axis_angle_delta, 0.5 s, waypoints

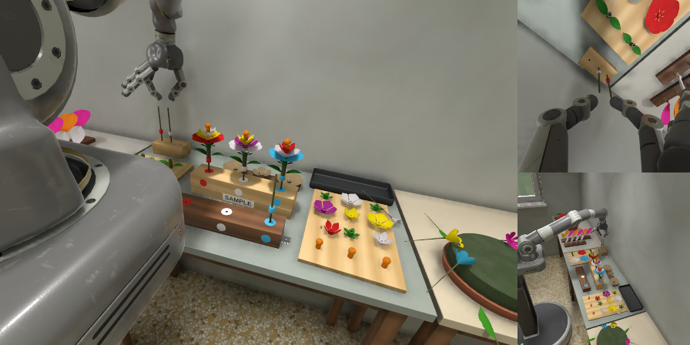R 769 345 236, 13 20 -97, -65 76 7, 20, tips 0 -22 176, 30 125 157, 0 21 178, -30 125 157. Base. Camera -23 -204 451, 85 19 -49, 27 -96 8

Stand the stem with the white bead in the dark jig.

position: 0.6 0.6 -1.7; rotation: 0.36 -0.89 0.28 1.1; gripper: 2.0; thumb: 0.0 0.0 0.0; index: 0.0 0.0 0.0; middle: 0.0 0.0 0.0; ring: 0.0 0.0 0.0
base: 0.0 0.0 0.0
